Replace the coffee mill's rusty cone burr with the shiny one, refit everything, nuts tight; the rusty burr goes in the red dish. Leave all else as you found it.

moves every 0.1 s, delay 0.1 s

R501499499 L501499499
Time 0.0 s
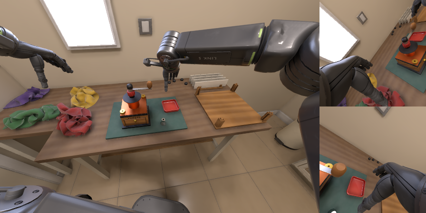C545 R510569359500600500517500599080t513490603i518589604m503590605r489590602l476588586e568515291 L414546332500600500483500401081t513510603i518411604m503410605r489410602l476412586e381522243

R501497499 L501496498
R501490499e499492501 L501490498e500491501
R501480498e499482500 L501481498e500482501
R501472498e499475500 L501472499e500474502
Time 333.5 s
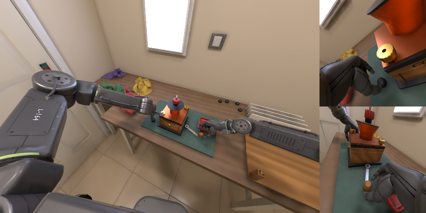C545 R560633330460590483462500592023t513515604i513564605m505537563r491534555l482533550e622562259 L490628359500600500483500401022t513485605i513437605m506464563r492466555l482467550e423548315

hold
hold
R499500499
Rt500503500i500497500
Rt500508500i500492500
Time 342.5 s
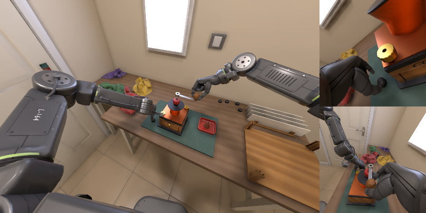C545 R543578347468590470431500572011t514523604i512555605m506538552r492536547l482535543e609544278 L490629359500600500483500401022t513485605i513437605m506464563r492466555l482467550e423548315

R499492499
hold
hold
hold
R499500498499498502500
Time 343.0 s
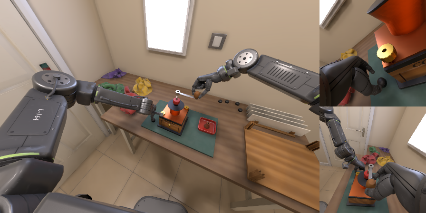C545 R543576347468590470431500572011t514523604i512555605m506538552r492536547l482535543e608543279 L490629359500600500483500401022t513485605i513437605m506464563r492466555l482467550e423548315

R499502497498497503500
R499503497t501522492
R499503498
Re499499500
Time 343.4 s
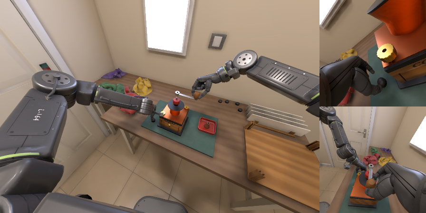C545 R543577347466588467429499571011t514523604i512555605m506538552r492536547l482535543e608545279 L490629359500600500483500401022t513485605i513437605m506464563r492466555l482467550e423548315

hold
hold
hold
hold
R500501499
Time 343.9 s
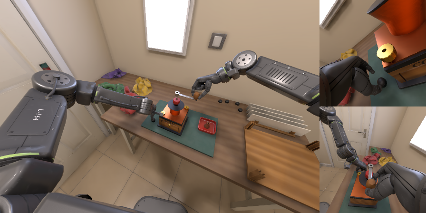C545 R543577347466588467429499571011t513523604i512556605m506538552r492536547l482535543e608544279 L490628359500600500483500401022t513485605i513437605m506464563r492466555l482467550e423548315

R501502499
R501503499
R500503499
R500503499
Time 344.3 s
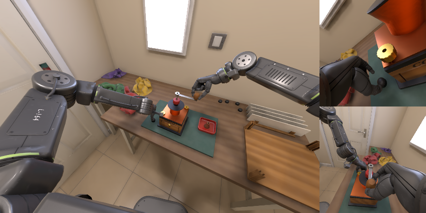C545 R543578347466588467429499571011t513523604i512556605m506538552r492536547l482535543e608544279 L490628359500600500483500401022t513485605i513437605m506464563r492466555l482467550e423548315

R500503499
R500503499
R500503499
R500503498
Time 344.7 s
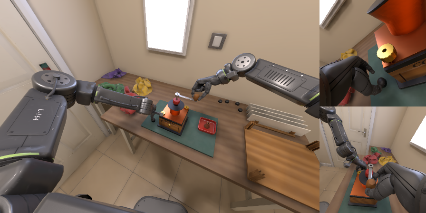C545 R543579347467588467429499571011t513523604i512556605m506538552r492536547l482535543e608545279 L490628359500600500483500401022t513485605i513437605m506464563r492466555l482467550e423548315

R501503498
R501503498
R501503499
R500503499t500521492
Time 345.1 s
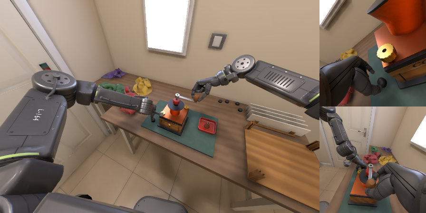C545 R544581347466588467429499571011t513523604i512556605m506538552r492536547l482535543e609546279 L490628359500600500483500401022t513485605i513437605m506464563r492466555l482467550e423548315

R499503499
R499503499
R499503498
R500503498
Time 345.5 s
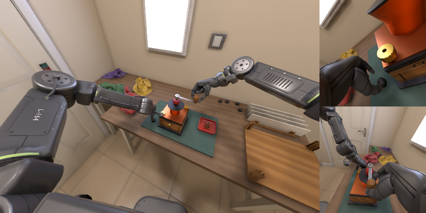C545 R544582347466588467429499571011t512523604i512556605m506538552r492536547l482535543e609547279 L490628359500600500483500401022t513485605i513437605m506464563r492466555l482467550e423548315

R500502499
R500502499
R499502499
hold
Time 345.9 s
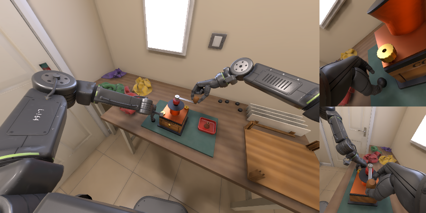C545 R544583347466588467429499571011t512523604i512556605m506538552r492536547l482535543e609547279 L490628359500600500483500401022t513485605i513437605m506464563r492466555l482467550e423548315

hold
hold
R499502499501499501500t502520493i504480492 L500506499
R499504499501498503500t502517495i503482494 L499513500
R500506500501498503500t501515496i502484495 L499519500
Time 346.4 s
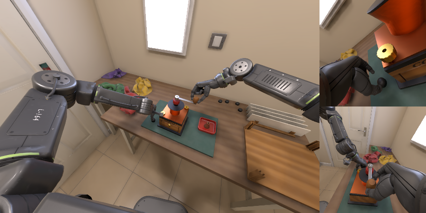C545 R543584347466588468429499570011t513523604i514556605m506538552r492536547l482535543e609548279 L490629359500600500483500401022t513485605i513437605m506464563r492466555l482467550e423549315

R500506500500498503500t500511497i501489497 L499521500
Rt500504499i501496499 L500518500
R499502498500499501500t500500499i501500500 L500512499t500497500i500502500
R499500498t500499500i501501500 L500506499t500495500i500505500
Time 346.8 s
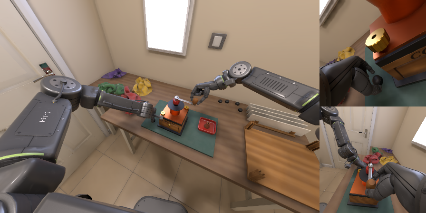C545 R543586347464587467428496569013t513522604i513556605m506538552r492536547l482535543e608550279 L490636359500600500483500401021t513485605i513437605m506464563r492466555l482467550e424553315

Rt500499500i501502500 Lt500495500
Rt500499500i500502500 Lt500495500i500505500
Rt500494500i500506500m500500501r500499501l500500501 Lt500496500i500505500
R500499499500502501500t500493500i499506500m500499505l500499503 Lt500496500i500505500
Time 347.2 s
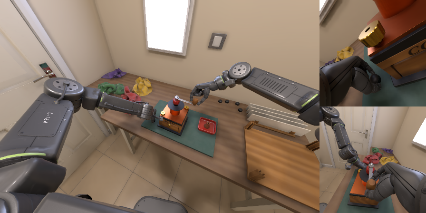C545 R543586347464587467427496569016t512520604i514559605m506538553r492536547l482535543e609550279 L490637359500600500483500401013t513479605i513443605m506464563r492466555l482467550e424554316

R500499499500504503500t500495500r500498505 Lt500498500i500502500
R500500499499507504500i499502500m500500505r500499503l501498503 Lt500494498i501505498m500500499r500500499l500500499
R500500499499509505500i500501500m500500505r500499506l501499503 Lt500489497i501510497m500500497r500500497l500500498
R501500498498511507500i500501500l501499502e508501491 Lt500488497i501511497
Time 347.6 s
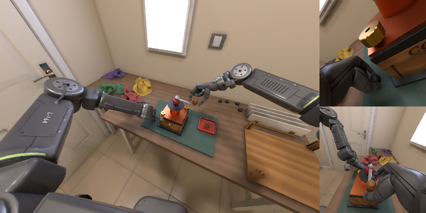C545 R543586347459586468431494572024t512514604i513564605m506537558r492534551l482533547e610551277 L490637359500600500483500401012t513478604i513444605m506464562r492466555l482467549e424554316

R501500498498513509500m499499503r500500504 Lt501488497i502512497m500500497l501500498
R502500498497516510500l500500501 L500495499m500500497r500500498l501499498
R501500498497518511500l500500501 L500489499r500500498
R501501498497519511500l500500501 L499481499i501511497m500500497r500500498l500500498e498486499
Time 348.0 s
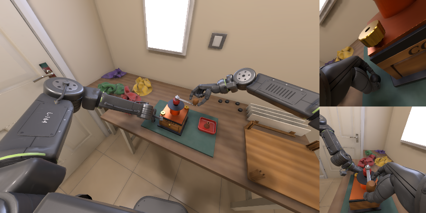C545 R543586347446580474445490583024t512514604i513565605m505536562r492534555l482532549e614551273 L490636359500600500483500401011t513477604i514445605m506464558r492466552l482466547e424553315

R501501498497519512500l500500501 L499474499
R501501497498519512500 L499466498500499500500m500500497r500500498l500500498
R500501497497519512500 L500458499
R500500497497519512500 L500448499500498500500e493471494
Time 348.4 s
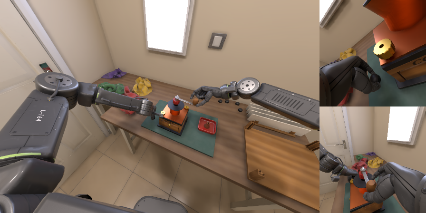C545 R543586347431571485467487593024t512514604i513565605m505536562r492534556l482532550e619553266 L490628359500600500484500401011t513477604i513445605m506464555r492466550l482466545e422547314

R500500498497519512500 L501441499500498500500t502488497m500499499r500499498l500499498e495467493
R500501498497519511500 L502436498500497500500e497465492
R499501497497519511500 L504433499500497500500e498466491
R498501497497519512500 L507433499500497500500e501466491
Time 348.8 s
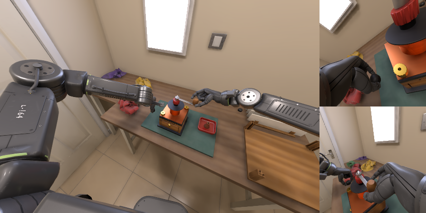C545 R543586347420560500491488599024t512514604i513565605m505536562r492534556l482532550e621550262 L491608359500600500487500401011t513477604i513445605m506463554r492465548l482465543e420535312

R498500497498519512500 L511436498
R499500497498518512500 L519445497500498500500m500499499r500499499
R500500497498518511500 L527456496500498500500
R501501498497517510500 L535470495500498500500
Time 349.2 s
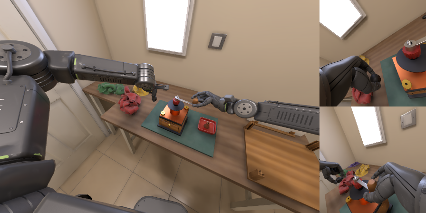C545 R542586347414548516514491599024t512514604i513565605m505536562r492534556l482532550e618536264 L495587359500600500489500401012t513477604i513445605m506462553r492465547l482465543e424526310

R501501498497515508500 L540480495500498500500e538488507
R500501498498513507500 L539489495500498500500e539490506
R500501498498511506500e495495505 L536493495500498500500e537489503
R499500498499510505500 L528495495e531490501
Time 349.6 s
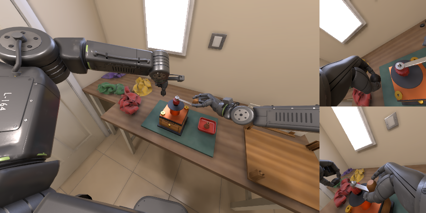C545 R543586347413540531532496595024t512514604i513565605m505536562r492534556l482532550e615530266 L508580358500600500492500400012t513477604i513445605m506462553r492464547l482465543e436521312

R499500498498508505500t500502500i500498500e499503503 L522496496e525491499
R499500499499505503500 L516497497e519493499
Rt501507499i501493499m500500499r500500498l500501499 L512498498e515497500
R499499500t500503500i500497500m501500500r499500500l500501500 L508498498e509500501
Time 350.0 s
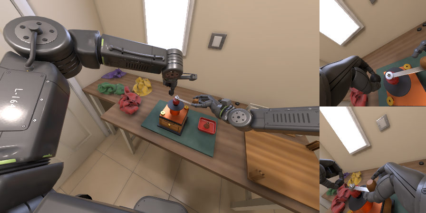C545 R543587347414536537540500592022t513515604i513563605m505536562r492534556l482532550e614531267 L516579357500600500493500400012t513477604i513445605m506462553r492464547l482465543e443518312

R499499500t500503500i500497500
R499499500t499499501i499501501m500500501r500500501l500500501
Rt500502500i500498500
Rt500499500i500501500
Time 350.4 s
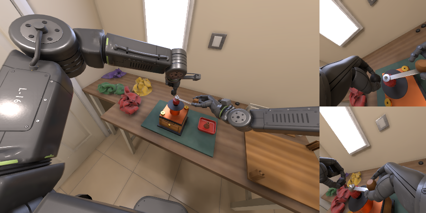C545 R543587348415536538540500592016t513519604i513560605m505536562r492534556l482533550e614531267 L518579357500600500493500400012t513477604i513445605m506462553r492464547l482465543e444519312

hold
Rt500499500
hold
L500499499500499500500
L502500499
L505500498
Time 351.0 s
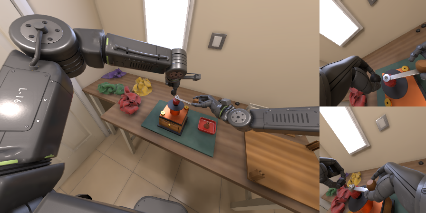C545 R543587348415536538540500592018t513518604i513561605m505536562r492534556l482533550e615531267 L518579357500600500493500400012t513477604i513445605m506462553r492464547l482465543e445519312

L506501498
L506501497
L506501497
L505501498
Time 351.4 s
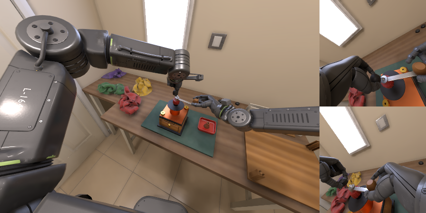C545 R543587348414536538540500592018t513518604i513561605m505536562r492534556l482533550e614531267 L521580356500600500494500400012t513477604i513445605m506462553r492464547l482465543e447519312

L503503498
L502505499
L500506499
L500505499
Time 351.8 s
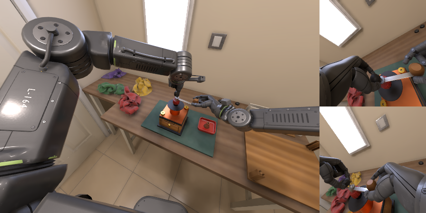C545 R543587348414536538540500592018t513518604i513561605m505536562r492534556l482533550e614531267 L522581356500600500494500400012t513477604i513445605m506462553r492464547l482465543e448520313

L499505499
L499505498
L499505499
L499499499
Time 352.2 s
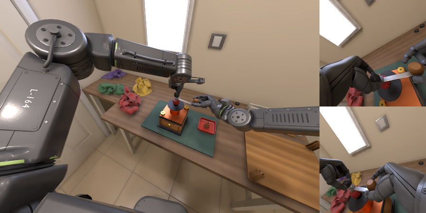C545 R543587348415536538540500592018t513518604i513561605m505536562r492534556l482533550e615531267 L522582356500600500494500400011t513477604i513445605m506462553r492464547l482465543e449521313

hold
hold
hold
hold
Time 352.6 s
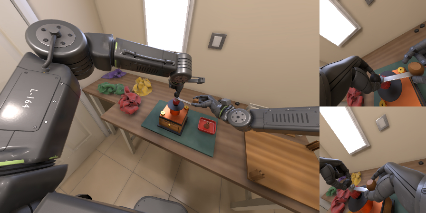C545 R543587348414536537540500592018t513518604i513561605m505536562r492534556l482533550e614531267 L522582356500600500494500400012t513477604i513445605m506462553r492464547l482465543e448520313

hold
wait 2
L499501499
hold
hold
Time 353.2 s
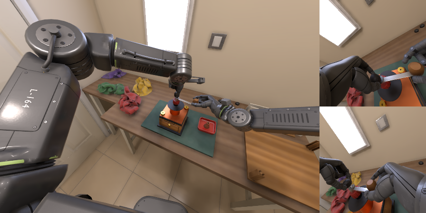C545 R543587348414536538540500592018t513518604i513561605m505536562r492534556l482533550e614531267 L522582356500600500494500400012t513477604i513445605m506462553r492464547l482465543e448520313

hold
L499500499
L499498499
L499499500
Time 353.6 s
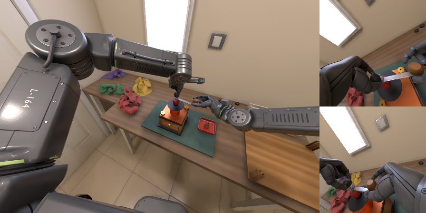C545 R543587348414536538540500592018t513518604i513561605m505536562r492534556l482533550e614531267 L522582356500600500494500400012t513477604i513445605m506462553r492464547l482465543e448520313

L499498500
L500498499
L500498498
L500500498
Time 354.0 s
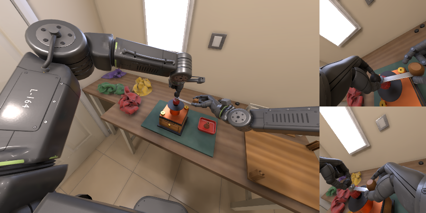C545 R543587348414536538540500592018t513518604i513561605m505536562r492534556l482533550e614531267 L522582356500600500494500400012t513477604i513445605m506462553r492464547l482465543e449520313

hold
L499501498
L499501498
L499502499
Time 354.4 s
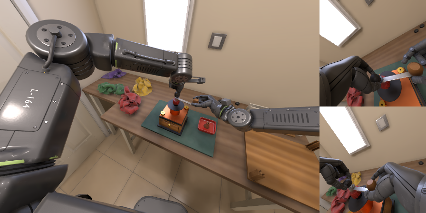C545 R543587348414536538540500592018t513518604i513561605m505536562r492534556l482533550e614531267 L522582356500600500494500400012t513477604i513445605m506462553r492464547l482465543e449520313

hold
L498501499
L498500499
L497499499
hold
